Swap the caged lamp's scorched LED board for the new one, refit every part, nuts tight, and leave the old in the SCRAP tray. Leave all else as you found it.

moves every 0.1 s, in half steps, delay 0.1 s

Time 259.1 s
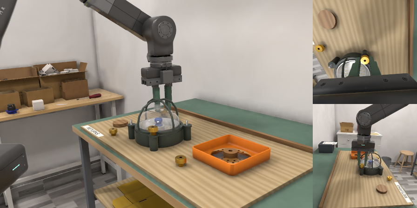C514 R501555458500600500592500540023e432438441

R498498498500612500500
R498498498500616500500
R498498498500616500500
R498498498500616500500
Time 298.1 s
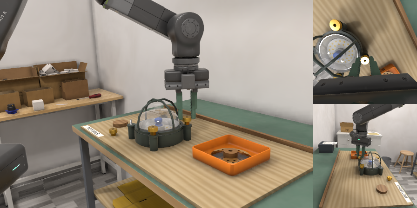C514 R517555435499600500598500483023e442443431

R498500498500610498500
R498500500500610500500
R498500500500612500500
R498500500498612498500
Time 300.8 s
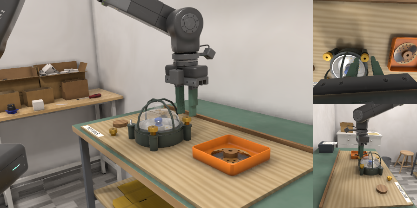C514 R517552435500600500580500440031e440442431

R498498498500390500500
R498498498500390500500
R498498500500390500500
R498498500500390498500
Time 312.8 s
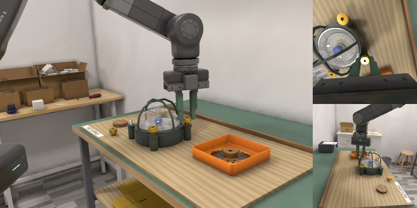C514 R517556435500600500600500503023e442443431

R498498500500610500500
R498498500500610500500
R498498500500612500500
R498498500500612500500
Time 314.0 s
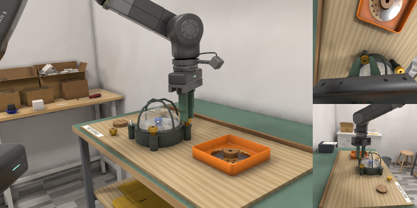C514 R517556435500600500447500415032e442443431

hold
hold
hold
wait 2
R498492500500454500500
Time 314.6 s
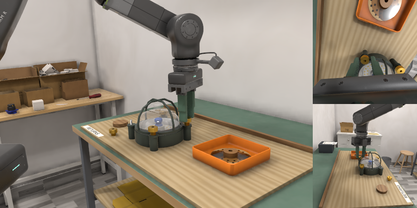C514 R517556435500600500447500415031e442443431

R498484500500406500500
R498482500500390500500
R496488497500390500500
R498494498500390500500
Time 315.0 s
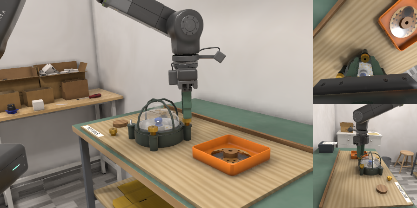C514 R517553435500600500520500402031e441442431

R498496500500390500500
R498498500500390500500
R498498500500390498500
R498498498500390498500
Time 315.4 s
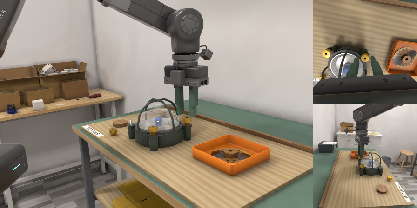C514 R517553435500600500580500440031e441442431

R498498498500390500500
R498500500500390500500
R498500500500390500500
R498498500500390500500
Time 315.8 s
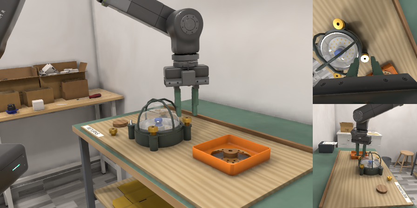C514 R517553435500600500596500529031e441442431

R498498500500390500500
R498502500500390500500
R498506500500390500500
R498512498500390500500
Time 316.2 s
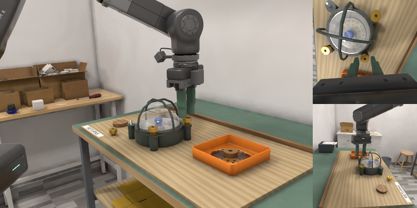C514 R517554435500600500543500590031e441442431

R498514498500398498469
R498510500500436498500
R498502500500476500500
hold
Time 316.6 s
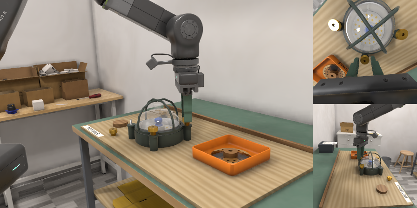C514 R517556435500600500495500600024e442443431

hold
hold
R498498500500508500500
R498498500500548500500
R498498500500588500500
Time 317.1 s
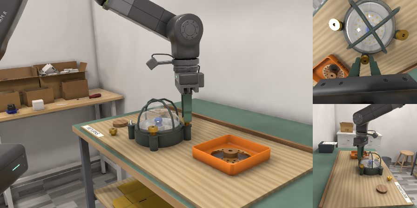C514 R517556435500600500501500600023e442443431

R498498500500606500500
R498498500500610500500
R498498500500610500500
R498498500500610500500
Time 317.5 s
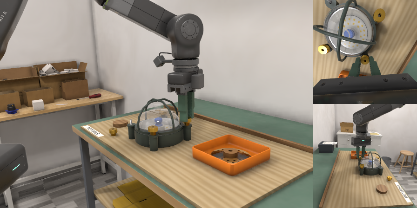C514 R517556435500600500572500569023e442443431

R498498500500610500500
R498498500500610500500
R498498500500612500500
R498498500500612500500
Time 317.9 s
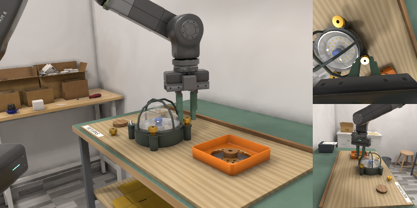C514 R517556435500600500600500493023e442443431

R498498500500610500500
R498498500500610500500
R498498500500612500500
R498498500500612500500
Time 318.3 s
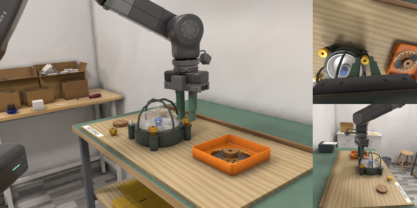C514 R517556435500600500562500422023e442443431

R498498500500610500500
R498498500500610500500
R498498500500610500500
R496498499500604500500
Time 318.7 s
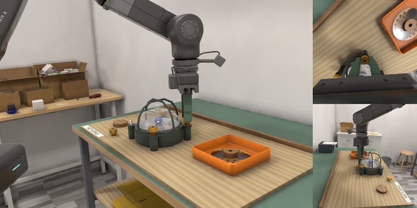C514 R517556435500600500484500401024e442443431

R498498500500566500500
R498498500500526500500
hold
hold
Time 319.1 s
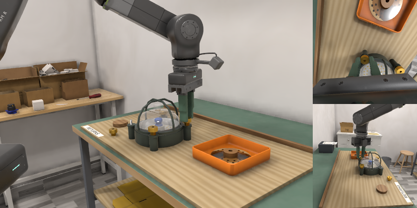C514 R517556435500600500447500415023e442443431

R498498498500502498510
R498498498500500498508
R498498498500500500500
hold
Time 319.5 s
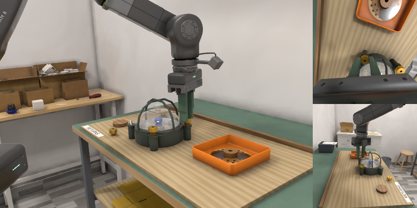C514 R517556435500600500447500415023e442443431

hold
R498498500
R498494500
R498478500
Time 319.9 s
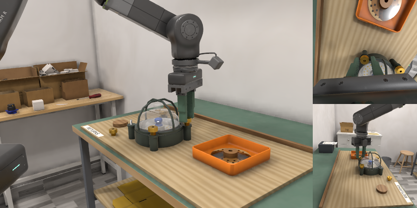C514 R517556435500600500447500415031e442443431

R496460499500494500505
R491438502500472500500
R481422505500446500500
R453424512500424500500
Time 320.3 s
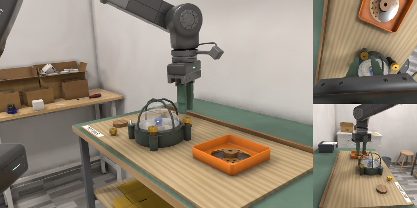C514 R516548435500600500455500411031e438440430

R425440519500410500500
R404464525500410500500
R391486527500412500500
R389508528500412500500
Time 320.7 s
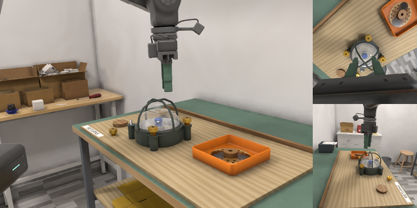C514 R499535440501600500524500403036e418427429

R391526529500412502500
R402550527500414502500
R412568522500418500500
R427580519500422500500
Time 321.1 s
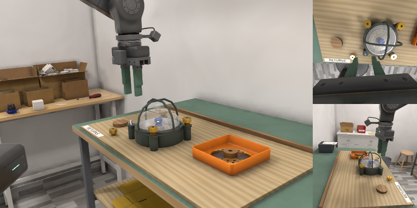C514 R476543446500600500579500438036e408423431

R440582515500430502500
R457566510502446502500
R473544505502466500500
R486520501500484500500
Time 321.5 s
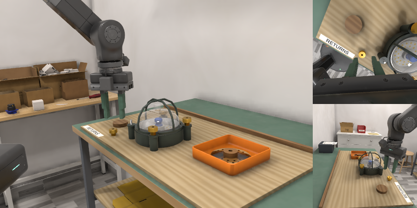C514 R465559449500600500598500481036e412426436

R494504501500494500500
hold
hold
R500512498
